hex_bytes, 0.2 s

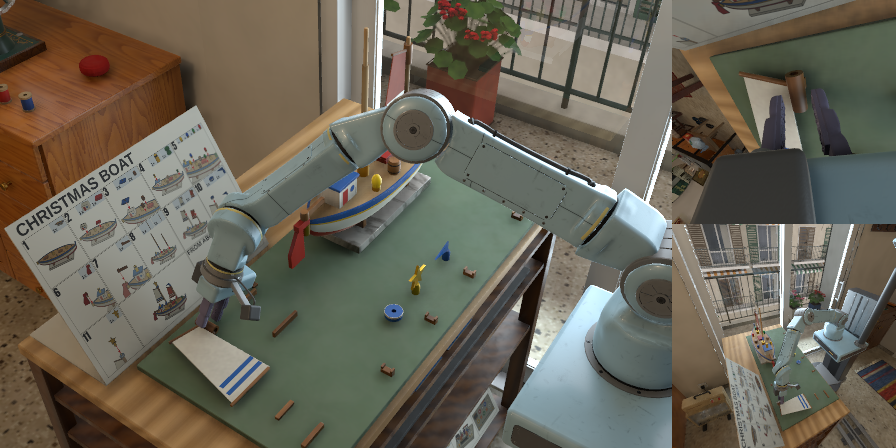R -225 1006 942, -36 91 -20, 54 38 75, 26. Base. Camera 1054, 0 65 76, 100 0 0

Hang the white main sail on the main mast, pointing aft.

7F1837852800800800A3E800800800
